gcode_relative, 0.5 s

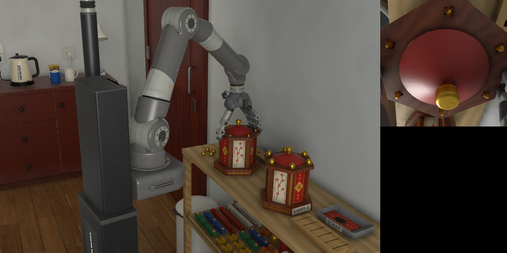R 567 163 175, 6 -1 -100, 100 -3 6, 152, tips 0 -93 175, 30 93 176, 0 93 176, -30 93 177. Base. Camera -559 -1283 826, 49 81 -33, 85 -52 0

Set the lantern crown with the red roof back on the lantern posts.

G91 G1 X0.1 Y0.1 Z0.7
M100 (thumb) 0.0 -31.8 -9.9
M100 (index) 0.0 16.1 -6.8
M100 (middle) 0.0 24.1 -7.6
M100 (ring) 0.0 16.0 -6.9
